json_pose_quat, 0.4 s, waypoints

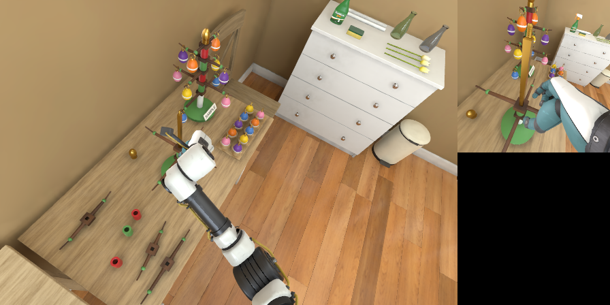R 578 -589 221, 44 0 -90, 3 -100 1, 30, tips 15 16 124, 15 78 126, 6 43 74, -10 40 66, -21 39 60. Base. Camera 342 -233 904, 14 -52 -84, -86 -49 16
{"arm": {"position": [0.578, -0.589, 0.221], "rotation": [0.002, 0.974, 0.014, 0.226], "gripper": 0.030, "thumb": [0.015, 0.016, 0.124], "index": [0.015, 0.078, 0.126], "middle": [0.006, 0.043, 0.074], "ring": [-0.010, 0.040, 0.066], "little": [-0.021, 0.039, 0.060]}, "base": [0.000, 0.000, 0.000]}

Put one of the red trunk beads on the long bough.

{"arm": {"position": [0.565, -0.499, 0.187], "rotation": [-0.004, 0.966, 0.071, 0.248], "index": [0.015, 0.079, 0.126], "ring": [-0.010, 0.041, 0.066]}}
